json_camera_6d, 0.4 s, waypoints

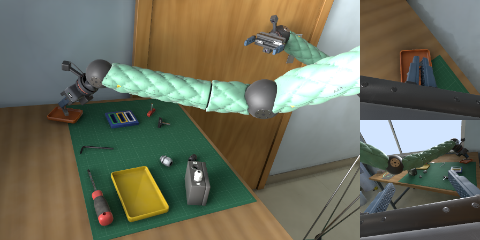R 316 -286 1193, -59 41 -70, -80 -39 45, 110. L -398 -58 1045, -74 40 54, 37 -43 83, 6. Camera 1372, 13 -85 -51
{"right": {"position": [0.316, -0.286, 1.193], "rotation": [0.089, -0.825, -0.558, -0.802, -0.392, 0.451], "gripper": 0.110}, "left": {"position": [-0.398, -0.058, 1.045], "rotation": [-0.559, -0.810, -0.174, 0.365, -0.430, 0.826], "gripper": 0.006}}

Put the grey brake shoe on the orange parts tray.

{"right": {"position": [0.316, -0.286, 1.193], "rotation": [0.089, -0.824, -0.559, -0.802, -0.393, 0.451], "gripper": 0.110}, "left": {"position": [-0.399, -0.053, 1.047], "rotation": [-0.560, -0.810, -0.174, 0.366, -0.430, 0.826], "gripper": 0.000}}
